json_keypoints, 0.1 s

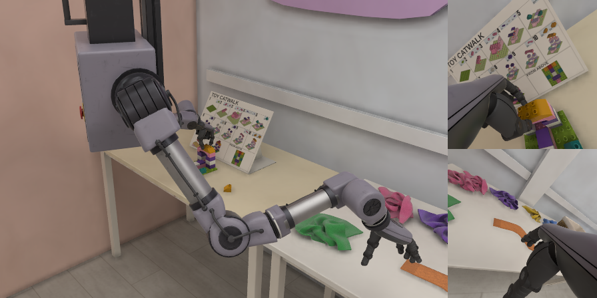R 594 -423 195, 0 0 -100, 100 0 0, 96, tips 15 -12 123, 26 105 124, 5 106 125, -16 106 122, -40 102 103. L 431 631 84, 2 1 -100, -84 -54 -2, 13, tips 15 -27 124, 22 -65 125, 5 -45 63, -12 -43 56, -28 -40 51. Base. Camera -96 -1171 910, 29 86 -41, 95 -32 1
{"right": {"points": [593.6, -423.4, 315.1, 535.8, -423.3, 195.1, 651.8, -423.3, 195.2], "thumb": [15.0, -12.1, 123.1], "index": [25.9, 105.4, 124.4], "middle": [5.0, 106.3, 125.3], "ring": [-16.1, 106.2, 121.7], "little": [-39.7, 102.0, 103.2]}, "left": {"points": [429.1, 630.0, 203.5, 416.8, 622.0, 83.2, 445.1, 639.9, 83.8], "thumb": [14.6, -26.6, 123.7], "index": [22.1, -65.4, 125.0], "middle": [5.0, -44.6, 63.2], "ring": [-11.8, -43.1, 55.9], "little": [-27.7, -39.8, 50.8]}, "base": [0.0, 0.0, 0.000]}

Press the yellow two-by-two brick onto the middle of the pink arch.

{"right": {"points": [592.3, -424.6, 315.2, 534.3, -424.7, 195.2, 650.3, -424.8, 195.2], "thumb": [15.0, -12.0, 123.1]}, "left": {"points": [425.5, 628.0, 195.3, 418.0, 623.2, 75.2, 434.9, 633.9, 75.4], "thumb": [16.4, -44.2, 118.1], "index": [20.6, -47.9, 118.0], "middle": [5.0, -43.8, 63.7], "ring": [-11.7, -42.7, 55.8], "little": [-27.5, -39.9, 50.7]}}
